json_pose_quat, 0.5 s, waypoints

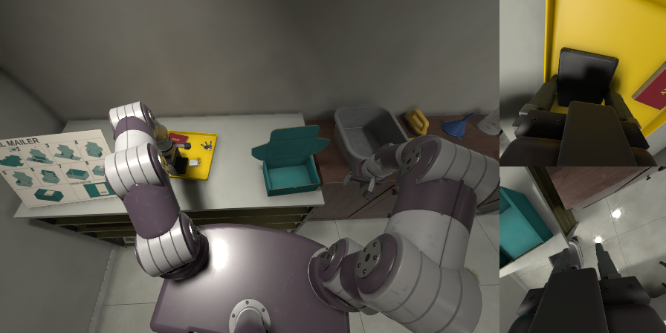R 396 -326 1002, 15 -1 -99, -5 -100 0, 48. L 445 431 868, 0 1 -100, 99 13 1, 87. Base. Head 9 59. Camera 10 11 1675, 51 8 -86, 15 -99 0
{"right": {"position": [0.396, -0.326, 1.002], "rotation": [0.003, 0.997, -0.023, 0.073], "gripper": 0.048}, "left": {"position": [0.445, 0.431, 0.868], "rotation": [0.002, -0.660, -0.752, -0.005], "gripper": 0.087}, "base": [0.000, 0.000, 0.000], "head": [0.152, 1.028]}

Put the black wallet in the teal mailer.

{"right": {"rotation": [0.003, 0.997, -0.023, 0.074]}, "left": {"position": [0.438, 0.393, 0.916], "rotation": [0.001, -0.695, -0.719, -0.006], "gripper": 0.079}}
